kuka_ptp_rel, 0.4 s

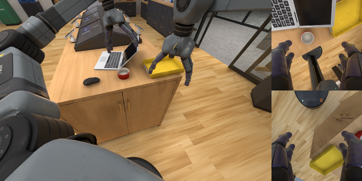R joints 133 15 -120 87 -47 80 147, 530 76 183, 0 0 -100, 0 100 0, 151, tips 22 -87 176, 22 87 176, -22 87 176, -22 -87 176. L joints 107 69 -89 76 -71 104 -59, 611 390 220, 2 -29 -96, 32 -90 28, 151, tips 22 88 176, 22 -88 176, -22 -88 176, -22 88 176. Torso joints 594. Camera 120 38 485, 59 32 -74, 47 -88 0

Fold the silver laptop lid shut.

R: PTP_REL {A1 0.06, A2 -0.04, A3 0.05, A4 -0.07, A5 0.05, A6 0.10, A7 0.00}
L: PTP_REL {A1 7.93, A2 -7.96, A3 -8.23, A4 -6.35, A5 -0.48, A6 0.34, A7 3.61}
SET_torso({t1 -1.0})
